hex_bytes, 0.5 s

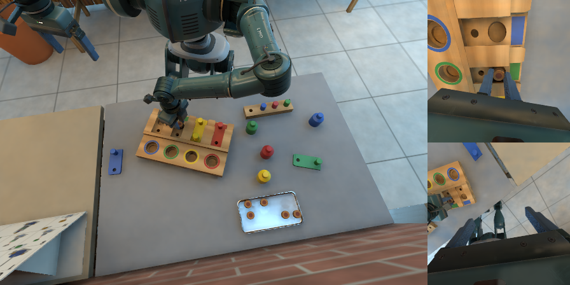R -413 413 465, 0 100 0, -96 0 28, 110. L -155 676 367, 0 100 1, 49 -1 87, 23. Base. Camera 728, -3 92 39, 100 3 0

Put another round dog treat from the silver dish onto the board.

8008008008008008000007FA805843800800800B2B800800800
